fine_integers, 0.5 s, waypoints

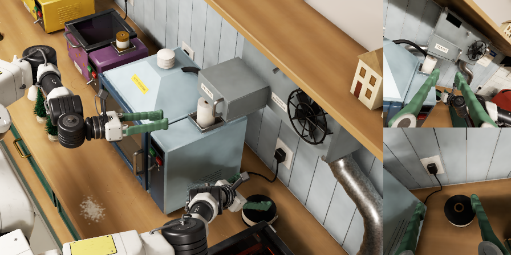R 857 -124 121, 82 18 -54, 16 -98 -10, 124. L 605 24 433, 96 -27 -6, -24 -92 31, 42. Camera -34 -1066 1650, 40 59 -70, 85 -53 4
85720,-12398,12055,-26235,-1385,-14114,12400,60464,2405,43290,20353,344,18332,4168

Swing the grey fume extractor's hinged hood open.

84900,-13179,8892,-27648,1223,-15181,12400,64055,-1810,47113,21769,-1890,19447,4168
